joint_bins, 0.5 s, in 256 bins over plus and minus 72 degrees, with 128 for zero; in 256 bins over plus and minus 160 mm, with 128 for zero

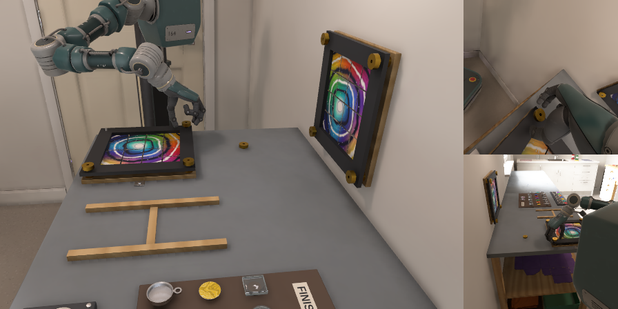R joints 39 65 -43 105 99 -69 -50, 467 -219 49, 0 0 -100, 24 97 0, 47, tips 15 16 124, 24 78 125, 6 78 125, -10 42 63, -22 40 57. Torso joints 661. Base. Camera 1305 -776 452, -66 59 -46, 66 75 2

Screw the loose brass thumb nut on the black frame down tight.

130 124 126 133 121 129 138 124 128 128 128 128 128 128 128 128 128 128 127 130 127 128 130 128 128 128 128
